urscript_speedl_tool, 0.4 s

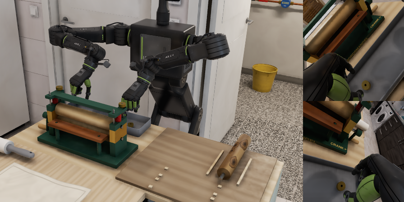R -300 706 1511, 1 100 -1, -73 0 -69, 26, tips 15 18 124, 16 75 126, 6 43 74, -10 40 66, -21 39 59. L -70 709 1397, 0 100 1, 72 0 70, 27, tips 15 -18 124, 15 -75 125, 6 -44 74, -10 -40 66, -21 -39 59. Base. Camera 1648, 1 42 91, 100 -3 0

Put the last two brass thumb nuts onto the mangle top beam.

speedl(in_tool([-0.003, -0.003, 0.076, 0.00, -0.01, 0.00]), a=5) # right
rq_move(186) # right
set_thumb([0.000, 0.000, 0.000]) # right
set_index([0.000, 0.000, 0.000]) # right
set_middle([0.000, 0.000, 0.000]) # right
set_ring([0.000, 0.000, 0.000]) # right
set_little([0.000, 0.000, 0.000]) # right
speedl(in_tool([0.004, 0.003, 0.078, 0.00, -0.02, 0.00]), a=5) # left
rq_move(184) # left
set_thumb([0.000, 0.000, 0.000]) # left
set_index([0.000, 0.000, 0.000]) # left
set_middle([0.000, 0.000, 0.000]) # left
set_ring([0.000, 0.000, 0.000]) # left
set_little([0.000, 0.000, 0.000]) # left
set_base([0.000, 0.000, 0.000])
